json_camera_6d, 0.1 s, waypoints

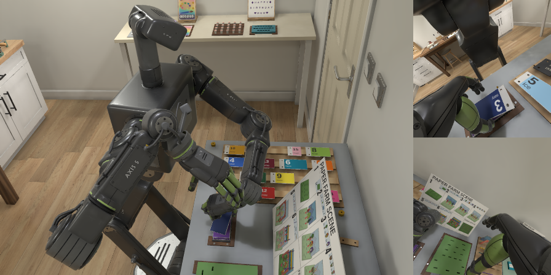R 20 129 875, 7 78 63, 95 13 -27, 96, tips 15 -12 123, 21 106 124, 4 106 125, -13 107 122, -28 104 102. L 53 260 1278, 13 62 77, 96 10 -25, 67, tips 15 -5 124, 24 -88 125, 6 -88 125, -10 -40 66, -21 -39 59. Base. Camera 1069, -7 -78 -63
{"right": {"position": [0.020, 0.129, 0.875], "rotation": [0.295, -0.617, 0.730, 0.953, 0.133, -0.273], "gripper": 0.096, "thumb": [0.015, -0.012, 0.123], "index": [0.021, 0.106, 0.124], "middle": [0.004, 0.106, 0.125], "ring": [-0.013, 0.107, 0.122], "little": [-0.028, 0.104, 0.102]}, "left": {"position": [0.053, 0.260, 1.278], "rotation": [0.235, -0.775, 0.587, 0.963, 0.102, -0.249], "gripper": 0.067, "thumb": [0.015, -0.005, 0.124], "index": [0.024, -0.088, 0.125], "middle": [0.006, -0.088, 0.125], "ring": [-0.010, -0.040, 0.066], "little": [-0.021, -0.039, 0.059]}, "base": [0.000, 0.000, 0.000]}

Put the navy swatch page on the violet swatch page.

{"right": {"position": [0.020, 0.128, 0.875], "rotation": [0.295, -0.616, 0.730, 0.953, 0.132, -0.274], "gripper": 0.096, "thumb": [0.015, -0.012, 0.123], "index": [0.021, 0.106, 0.124], "middle": [0.004, 0.106, 0.125], "ring": [-0.013, 0.107, 0.122], "little": [-0.028, 0.104, 0.102]}, "left": {"position": [0.051, 0.263, 1.278], "rotation": [0.305, -0.874, 0.377, 0.925, 0.178, -0.337], "gripper": 0.067, "thumb": [0.015, -0.005, 0.124], "index": [0.024, -0.088, 0.125], "middle": [0.006, -0.088, 0.125], "ring": [-0.010, -0.040, 0.066], "little": [-0.021, -0.039, 0.059]}, "base": [0.000, 0.000, 0.000]}
